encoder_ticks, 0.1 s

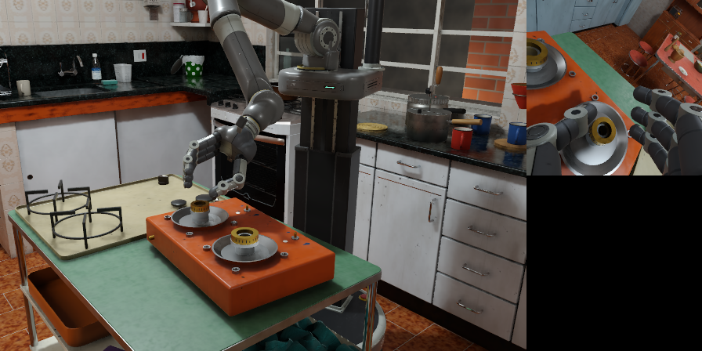R joints 33 65 44 115 39 -68 31, 749 12 177, 85 -13 -51, 13 -89 44, 46, tips 0 -36 176, 30 34 178, 0 34 178, -30 34 178. Torso joints 941. Base. Camera 1651 640 545, -84 -44 -31, -47 88 1
2421,2783,2547,3361,2496,1275,2406,46,0,-36,176,30,34,178,0,34,178,-30,34,178,941,0,0,2048

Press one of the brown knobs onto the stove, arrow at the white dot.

2421,2783,2547,3362,2496,1274,2407,84,0,-63,181,30,72,181,0,61,183,-30,71,181,941,0,0,2048
